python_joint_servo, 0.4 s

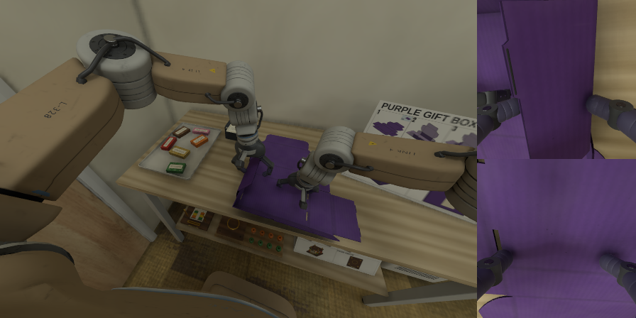R joints 94 0 -108 77 -64 -16 71, 497 -56 16, 38 6 -92, -10 100 2, 82, tips 0 -49 145, 0 49 145. L joints 109 10 -111 81 -64 19 73, 456 94 95, 5 -17 -98, 2 99 -17, 56, tips 0 35 137, 0 -38 138. Torso joints 428. Base. Head 19 45. Camera 103 26 519, 67 23 -71, 33 -94 0
right.servo_j([1.641, 0.008, -1.886, 1.345, -1.120, -0.277, 1.241])
right.gripper.move(0.082)
right.move_thumb(0.000, -0.049, 0.145)
right.move_index(0.000, 0.049, 0.145)
left.servo_j([1.902, 0.174, -1.940, 1.412, -1.114, 0.333, 1.277])
left.gripper.move(0.056)
left.move_thumb(0.000, 0.035, 0.137)
left.move_index(0.000, -0.038, 0.138)
torso.move(0.428)
base.move(0.000, 0.000, 0.000)
head.move(0.338, 0.786)

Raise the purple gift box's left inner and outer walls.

right.servo_j([1.624, -0.007, -1.905, 1.319, -1.117, -0.271, 1.220])
right.gripper.move(0.079)
right.move_thumb(0.000, -0.049, 0.146)
right.move_index(0.000, 0.048, 0.147)
left.servo_j([1.976, 0.384, -1.987, 1.542, -1.112, 0.364, 1.187])
left.gripper.move(0.058)
left.move_thumb(0.000, 0.038, 0.138)
torso.move(0.426)
head.move(0.336, 0.786)
